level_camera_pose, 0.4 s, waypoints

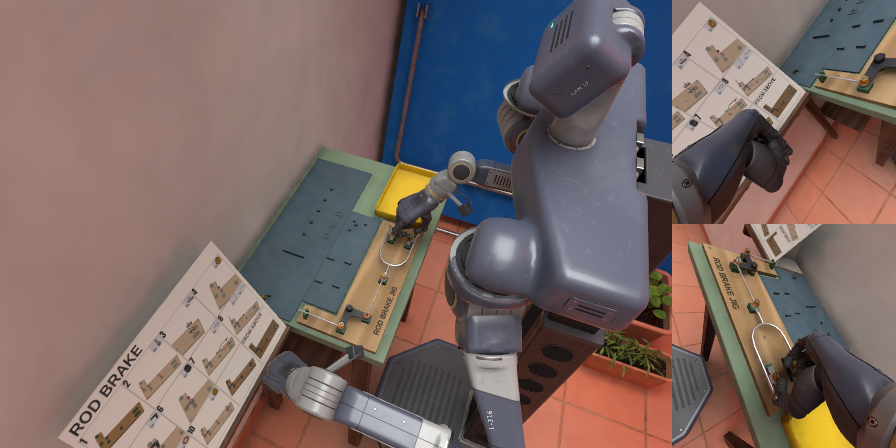R 197 967 782, 0 100 0, -97 0 -25, 8, tips 17 31 107, 18 64 108, 7 43 74, -10 41 66, -21 39 60. L -89 939 361, 0 100 0, 66 0 -75, 0, tips 21 -44 80, 18 -47 124, 6 -44 74, -10 -40 66, -22 -39 60. Base. Camera 1005, 0 76 65, 100 0 0
R549742446500600500403500475008t500500500i500500500m500500500r500500500l500500500 L478735340500600500566500425000t500500500i500500500m500500500r500500500l500500500 B500500500

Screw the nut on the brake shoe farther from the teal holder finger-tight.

R549746446500600500418500443008t499499500i500501500m500500499l501500499 Li500499500
